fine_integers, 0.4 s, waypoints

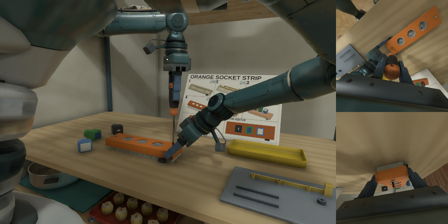R 460 -111 31, 14 66 -73, -98 21 1, 78. L 462 -107 206, -1 2 -100, 87 49 0, 33. Base. Camera -140 -244 281, 95 25 -20, 25 -97 1
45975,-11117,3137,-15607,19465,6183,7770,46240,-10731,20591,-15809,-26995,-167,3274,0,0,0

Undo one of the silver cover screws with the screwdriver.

45990,-11116,3132,-15611,19451,6193,6775,46211,-10638,20396,-1478,-31298,-139,0,-19,-13,-1
